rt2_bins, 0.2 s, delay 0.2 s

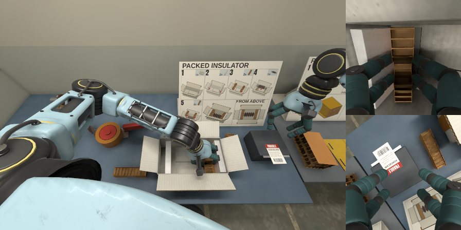R 485 -223 999, -24 0 -97, 14 99 -3, 46, tips 19 -31 131, 19 31 131, -19 31 131, -19 -31 131. L 334 -30 864, 14 -45 -88, -34 82 -47, 25, tips 18 20 131, 19 -22 131, -19 -21 131, -19 21 131. Base. Head 23 54. Camera 121 27 1404, 54 23 -81, 38 -92 0

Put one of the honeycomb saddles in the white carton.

0 128 128 128 128 128 128 151 128 128 128 128 128 128 128 128 128 128 128 128 128 128 128 128 128 128 176 128 129 128 128 127 128 128 127 128 128 129 128 128 128 128 128 128
